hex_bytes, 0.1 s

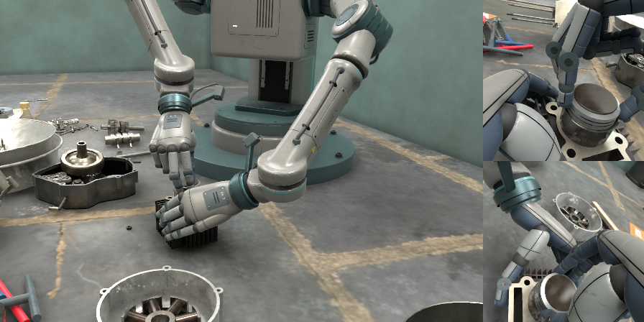R -95 309 774, 14 99 -3, -6 -2 -100, 41, tips 16 19 122, 25 74 123, 4 75 123, -8 29 65, -17 31 56. L -93 364 757, -35 65 67, 89 0 46, 93, tips 17 13 121, 21 -103 119, 4 -98 124, -12 -98 120, -28 -103 97. Camera 420, 1 32 95, 100 -2 0

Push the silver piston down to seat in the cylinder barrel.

8058027E1820803805B7A800800800800800800800800800800800800800800800800800800800800800194800800800800800800800800800800800800800800800
